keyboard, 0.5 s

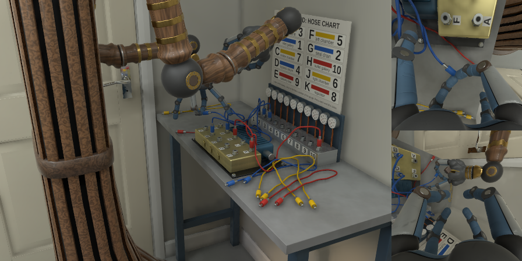R 134 325 1461, -51 56 65, 32 -58 75, 52, tips 0 -36 179, 36 0 179, 0 36 179, -36 0 179. L 9 570 1567, 14 99 -7, -34 -2 -94, 0, tips 0 9 162, 120 0 175, 0 -9 162, -116 0 177. Camera 1485, -1 38 93, 100 3 0

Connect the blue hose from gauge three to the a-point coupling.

R> a3 f4 w4 x1 L> d21 r50 s3 k8 e13 l12 index -4 0 2
